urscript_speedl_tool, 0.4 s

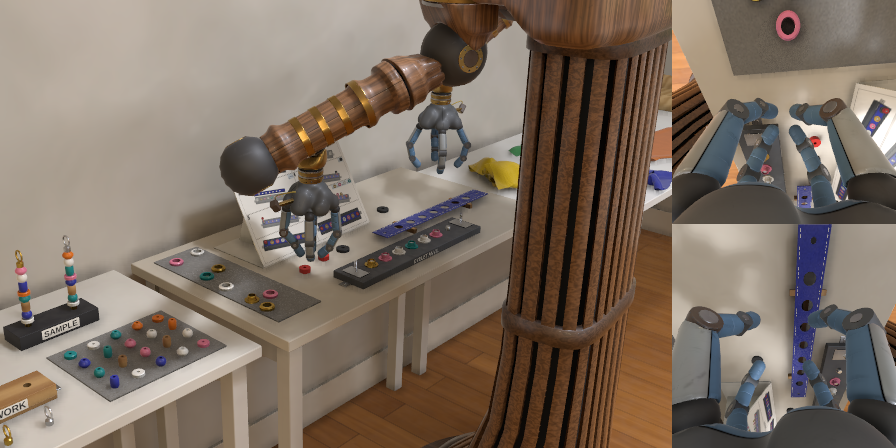R 309 804 2477, 0 100 0, 3 0 -100, 96, tips 0 -58 179, 58 0 178, 0 58 178, -58 0 178. L -52 855 1937, 0 100 1, -100 0 3, 29, tips 0 24 179, 25 0 179, 0 -25 179, -25 0 179. Base. Camera 942, 0 38 93, 100 -1 0

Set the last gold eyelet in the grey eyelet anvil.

speedl(in_tool([0.000, 0.000, 0.000, 0.00, 0.00, 0.00]), a=5) # right
rq_move(130) # right
set_thumb([0.000, 0.000, 0.000]) # right
set_index([0.000, 0.000, 0.000]) # right
set_middle([0.000, 0.000, 0.000]) # right
set_ring([0.000, 0.000, 0.000]) # right
speedl(in_tool([0.150, 0.180, 0.001, 0.00, 0.00, 0.05]), a=5) # left
rq_move(216) # left
set_thumb([0.000, 0.000, 0.000]) # left
set_index([0.000, 0.000, 0.000]) # left
set_middle([0.000, 0.000, 0.000]) # left
set_ring([0.000, 0.000, 0.000]) # left
set_base([0.000, 0.000, 0.000])
